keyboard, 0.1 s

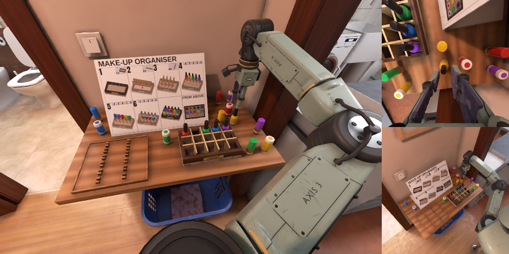R 192 357 516, -1 100 0, -2 0 100, 26. Base. Camera 476, 0 70 72, 100 0 0

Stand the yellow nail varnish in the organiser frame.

> f1
